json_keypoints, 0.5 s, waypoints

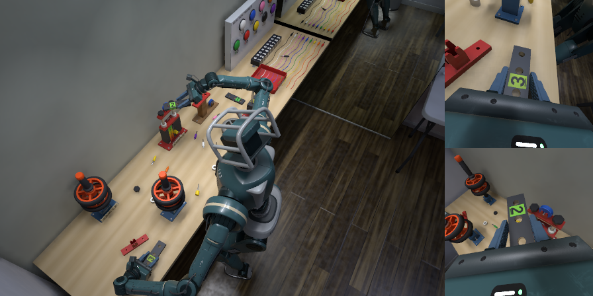R 463 -297 379, 71 45 -55, 54 -84 1, 44. L 367 384 18, -16 -83 -54, -98 19 0, 44. Base. Camera -110 690 1521, 19 -55 -81, -95 -32 -1
{"right": {"points": [378.1, -351.0, 444.7, 445.5, -270.4, 378.6, 480.2, -323.9, 379.4]}, "left": {"points": [386.4, 482.8, 82.7, 335.8, 389.6, 18.1, 398.5, 377.4, 18.1]}, "base": [0.0, 0.0, 0.000]}

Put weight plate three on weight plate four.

{"right": {"points": [376.8, -351.6, 445.6, 447.1, -274.8, 380.1, 476.5, -320.1, 380.9]}, "left": {"points": [364.0, 478.4, 146.6, 317.9, 384.4, 82.2, 370.7, 373.7, 82.5]}}
